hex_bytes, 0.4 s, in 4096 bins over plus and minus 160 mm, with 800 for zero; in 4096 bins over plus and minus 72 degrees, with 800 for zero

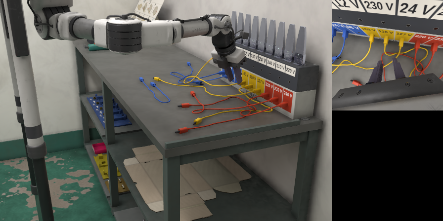R 240 402 1346, 32 90 29, 68 -1 -73, 28. Base. Camera 489, 0 36 93, 100 1 0

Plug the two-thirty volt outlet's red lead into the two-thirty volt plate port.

61044971698F7F74CBBF9800800800
